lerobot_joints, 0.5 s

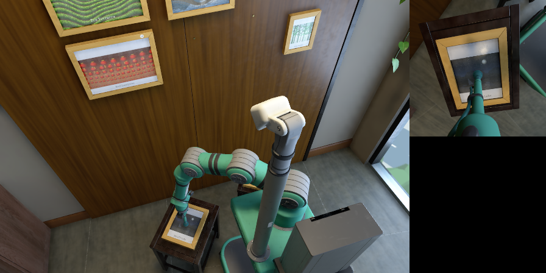R joints -54 71 23 74 -3 12 87, 349 404 464, 0 0 -100, -59 -81 -1, 40. Torso joints 580. Camera -395 412 2088, 64 -14 -76, -27 -96 -5
{"j1.pos": -54.4, "j2.pos": 71.4, "j3.pos": 23.5, "j4.pos": 74.0, "j5.pos": -2.7, "j6.pos": 12.3, "j7.pos": 87.1, "grip.pos": 100, "t1.pos": 580.3}

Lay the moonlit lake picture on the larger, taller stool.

{"j1.pos": -54.4, "j2.pos": 62.2, "j3.pos": 24.6, "j4.pos": 81.2, "j5.pos": -3.0, "j6.pos": 13.5, "j7.pos": 86.8, "grip.pos": 100, "t1.pos": 580.4}
